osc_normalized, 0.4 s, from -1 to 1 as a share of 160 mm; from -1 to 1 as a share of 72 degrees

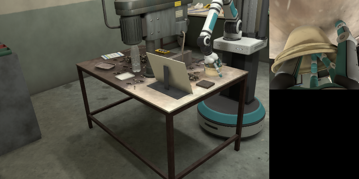R 470 137 32, -36 19 -91, -87 27 40, 6, tips 0 -12 146, 90 -29 145, 6 9 146, -6 9 145, -89 -29 145. Base. Camera 1956 1125 728, -54 -73 -42, -77 63 -9

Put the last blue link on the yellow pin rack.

[0.017, 0.004, 0.001, 0.001, -0.039, -0.009, 1.00, 0.000, 0.000, 0.000, 0.000, 0.000, 0.000, 0.000, 0.000, 0.000, 0.000, 0.000, 0.000, 0.000, 0.000, 0.000, 0.000, 0.000, 0.000]
